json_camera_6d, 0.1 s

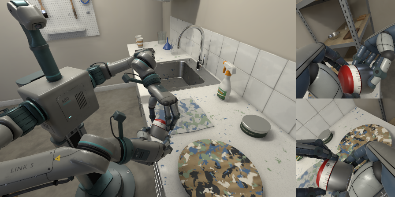R 30 118 487, 25 -18 95, 89 43 -15, 55, tips 15 14 122, 22 84 123, 4 84 123, -12 76 120, -28 78 107. L 44 84 499, -1 98 20, -68 -15 72, 54, tips 15 -13 123, 21 -82 123, 4 -83 124, -12 -72 120, -28 -74 108. Camera 577, -7 -81 -58
{"right": {"position": [0.030, 0.118, 0.487], "rotation": [0.381, -0.884, -0.270, 0.890, 0.430, -0.151], "gripper": 0.055, "thumb": [0.015, 0.014, 0.122], "index": [0.022, 0.084, 0.123], "middle": [0.004, 0.084, 0.123], "ring": [-0.012, 0.076, 0.120], "little": [-0.028, 0.078, 0.107]}, "left": {"position": [0.044, 0.084, 0.499], "rotation": [-0.737, 0.131, -0.664, -0.676, -0.152, 0.721], "gripper": 0.054, "thumb": [0.015, -0.013, 0.123], "index": [0.021, -0.082, 0.123], "middle": [0.004, -0.083, 0.124], "ring": [-0.012, -0.072, 0.120], "little": [-0.028, -0.074, 0.108]}}

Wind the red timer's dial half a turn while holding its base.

{"right": {"position": [0.030, 0.117, 0.487], "rotation": [0.383, -0.883, -0.271, 0.889, 0.432, -0.151], "gripper": 0.040, "thumb": [0.018, 0.042, 0.114], "index": [0.021, 0.064, 0.121], "middle": [0.005, 0.069, 0.120], "ring": [-0.012, 0.076, 0.120], "little": [-0.028, 0.078, 0.107]}, "left": {"position": [0.042, 0.083, 0.500], "rotation": [-0.876, 0.109, -0.470, -0.473, 0.007, 0.881], "gripper": 0.039, "thumb": [0.017, -0.046, 0.113], "index": [0.020, -0.056, 0.119], "middle": [0.004, -0.067, 0.121], "ring": [-0.012, -0.072, 0.120], "little": [-0.028, -0.074, 0.108]}}
